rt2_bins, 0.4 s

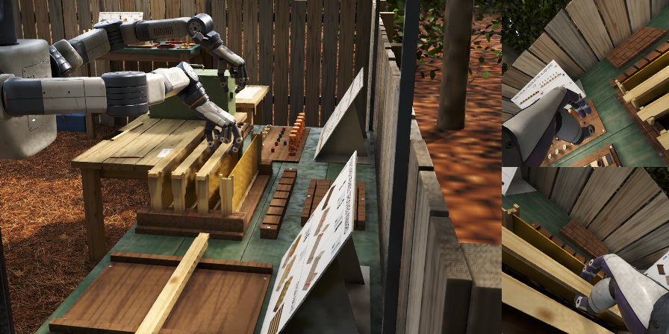R 581 122 137, 1 1 -100, 99 -10 1, 34, tips 15 22 124, 23 71 125, 7 72 125, -10 40 64, -22 39 57. L 574 454 244, 0 1 -100, -99 10 0, 21, tips 15 -29 125, 24 -65 125, 7 -65 125, -10 -40 65, -21 -39 60. Base. Camera 779 -1493 603, -7 95 -30, 100 7 0

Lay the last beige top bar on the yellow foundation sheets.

0 127 107 149 128 128 128 164 128 128 128 128 128 128 128 128 128 128 128 129 128 128 129 128 128 128 128 128 128 199 128 128 128 128 128 128 128 128 128 128 128 128 128 128 128 128 128 128
